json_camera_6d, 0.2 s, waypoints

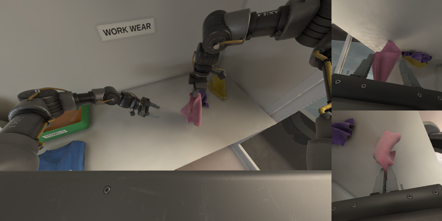R 148 -85 569, 0 56 83, -2 83 -56, 5. L -52 9 707, 82 32 47, 0 -83 56, 61. Base. Head 0 56. Camera 746, 0 -56 -83
{"right": {"position": [0.148, -0.085, 0.569], "rotation": [1.000, 0.015, -0.009, -0.018, 0.828, -0.561], "gripper": 0.005}, "left": {"position": [-0.052, 0.009, 0.707], "rotation": [-0.574, 0.459, 0.678, 0.003, -0.827, 0.562], "gripper": 0.061}, "base": [0.000, 0.000, 0.000], "head": [-0.001, 0.977]}

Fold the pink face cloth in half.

{"right": {"position": [0.146, -0.088, 0.569], "rotation": [0.996, 0.072, -0.048, -0.087, 0.824, -0.559], "gripper": 0.004}, "left": {"position": [-0.052, 0.009, 0.706], "rotation": [-0.574, 0.459, 0.678, 0.003, -0.827, 0.562], "gripper": 0.061}, "base": [0.000, 0.000, 0.000], "head": [0.000, 0.976]}
